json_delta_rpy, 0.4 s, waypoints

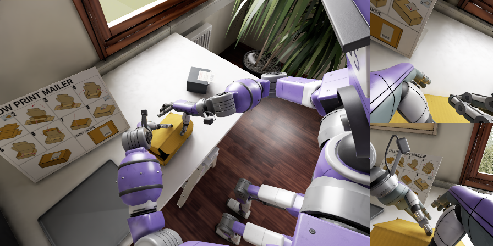R 520 -31 883, 27 44 -86, 96 -12 24, 96, tips 16 -8 123, 21 105 124, 4 106 126, -12 107 122. L 577 -21 835, -26 -76 -59, -86 -10 51, 96, tips 15 12 123, 21 -105 124, 4 -106 125, -13 -107 121. Base. Camera 302 250 1464, 26 -46 -85, -85 -53 3

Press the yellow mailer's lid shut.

{"right": {"position": {"x": 0.3, "y": 0.1, "z": -0.4}, "rotation": {"roll": 0.0, "pitch": -0.1, "yaw": 0.0}, "thumb": {"thumb_x": -0.5, "thumb_y": 1.1, "thumb_z": 0.2}, "index": {"index_x": 0.0, "index_y": 1.3, "index_z": -0.2}, "middle": {"middle_x": 0.0, "middle_y": -0.2, "middle_z": -0.1}}, "left": {"position": {"x": 1.0, "y": 1.8, "z": -0.1}, "rotation": {"roll": -0.1, "pitch": 0.1, "yaw": 0.1}, "thumb": {"thumb_x": 0.0, "thumb_y": -0.2, "thumb_z": 0.8}, "index": {"index_x": -0.1, "index_y": 0.0, "index_z": 0.6}, "middle": {"middle_x": 0.0, "middle_y": -0.1, "middle_z": 0.0}, "ring": {"ring_x": 0.0, "ring_y": -0.1, "ring_z": 0.0}}, "base": {"forward": -0.1, "left": -0.1, "turn_left": 0.0}}
